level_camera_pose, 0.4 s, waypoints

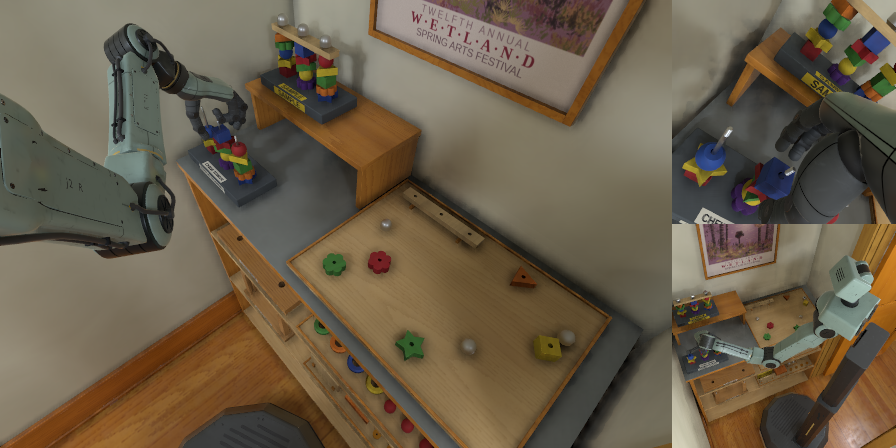R -286 531 759, 0 100 1, 77 0 64, 60, tips 19 16 149, 31 95 150, 8 96 150, -13 49 79. Base. Camera 678, 0 76 64, 100 0 0
R428633440500600501577500564060t500500500i500500500m500500500r500500500 B500500500

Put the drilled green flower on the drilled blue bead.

R435623432500600500569500573060r500500499
